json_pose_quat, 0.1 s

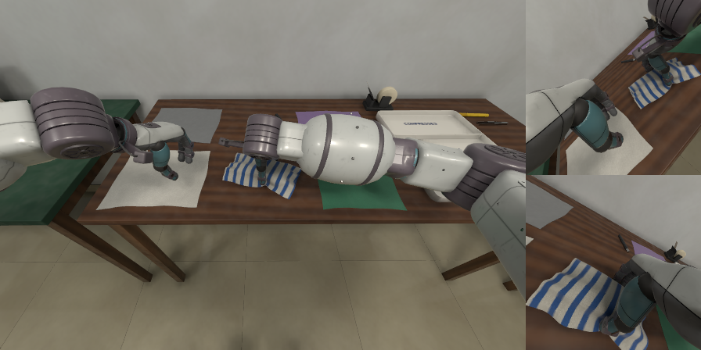R 698 -13 830, 1 0 -100, 95 -30 1, 80, tips 21 6 153, 30 107 155, 6 106 155. L 609 225 933, 9 0 -100, -95 31 -8, 40, tips 21 -28 153, 30 -88 155, 6 -88 155. Base. Head 0 49. Camera 233 0 1323, 66 0 -75, 0 -100 0
{"right": {"position": [0.698, -0.013, 0.830], "rotation": [0.001, 0.805, 0.593, 0.005], "gripper": 0.080, "thumb": [0.021, 0.006, 0.153], "index": [0.030, 0.107, 0.155], "middle": [0.006, 0.106, 0.155]}, "left": {"position": [0.609, 0.225, 0.933], "rotation": [0.035, -0.588, 0.808, -0.024], "gripper": 0.040, "thumb": [0.021, -0.028, 0.153], "index": [0.030, -0.088, 0.155], "middle": [0.006, -0.088, 0.155]}, "base": [0.000, 0.000, 0.000], "head": [0.003, 0.849]}

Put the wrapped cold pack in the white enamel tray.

{"right": {"position": [0.698, -0.013, 0.850], "rotation": [0.001, 0.805, 0.593, 0.007], "gripper": 0.066, "thumb": [0.023, 0.025, 0.153], "index": [0.030, 0.094, 0.154], "middle": [0.006, 0.098, 0.154]}, "left": {"position": [0.609, 0.225, 0.934], "thumb": [0.022, -0.028, 0.153], "index": [0.030, -0.088, 0.154], "middle": [0.005, -0.088, 0.155]}, "head": [0.004, 0.848]}
